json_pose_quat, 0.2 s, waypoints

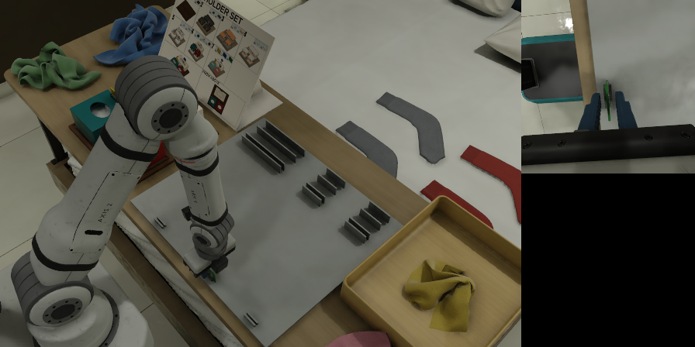R 363 -15 39, 0 17 -98, 100 1 0, 20. Camera 32 -579 1145, 43 49 -76, 76 -66 0
{"arm": {"position": [0.363, -0.015, 0.039], "rotation": [0.061, -0.700, -0.709, -0.062], "gripper": 0.020}}

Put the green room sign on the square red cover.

{"arm": {"position": [0.363, -0.016, 0.039], "rotation": [0.060, -0.700, -0.709, -0.062]}}
